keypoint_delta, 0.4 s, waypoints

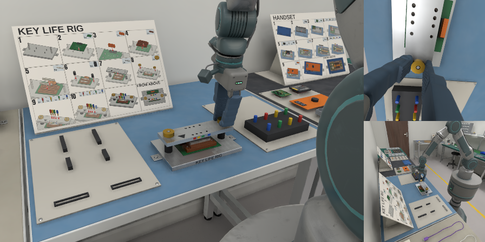R 110 332 679, -3 100 8, -32 -9 94, 25. Base. Camera 396, 1 45 89, 100 -2 0

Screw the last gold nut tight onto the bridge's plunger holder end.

R502499500483500510552501486 B500500500
